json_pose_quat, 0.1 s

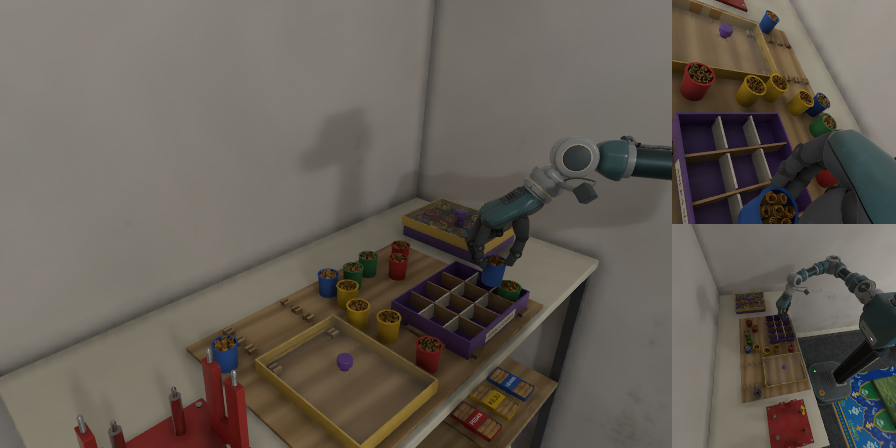R 473 -301 977, 1 -1 -100, 71 70 0, 35, tips 15 21 124, 24 71 126, 6 71 126, -10 40 58, -21 40 53. Base. Camera 138 457 1412, 64 -64 -43, -70 -71 2
{"arm": {"position": [0.473, -0.301, 0.977], "rotation": [0.007, 0.385, 0.923, -0.002], "gripper": 0.035, "thumb": [0.015, 0.021, 0.124], "index": [0.024, 0.071, 0.126], "middle": [0.006, 0.071, 0.126], "ring": [-0.010, 0.040, 0.058], "little": [-0.021, 0.040, 0.053]}, "base": [0.000, 0.000, 0.000]}

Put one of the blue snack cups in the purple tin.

{"arm": {"position": [0.457, -0.294, 0.958], "rotation": [0.004, 0.384, 0.923, 0.000], "gripper": 0.021, "thumb": [0.016, 0.028, 0.123], "index": [0.024, 0.067, 0.125], "middle": [0.006, 0.066, 0.124], "ring": [-0.010, 0.042, 0.057], "little": [-0.021, 0.041, 0.052]}}
